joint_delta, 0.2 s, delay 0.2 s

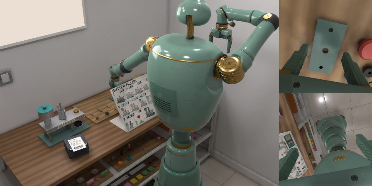R joints 124 8 -96 96 -90 104 -128, 347 26 522, 0 0 -100, 0 -100 0, 110. L joints -12 49 37 34 75 -80 -44, 87 732 39, 0 -1 -100, 0 -100 1, 64. Torso joints 507. Base. Camera -1068 -829 1113, 58 65 -48, 73 -68 -3

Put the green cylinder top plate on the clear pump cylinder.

L569511469398475551434500 B500500500
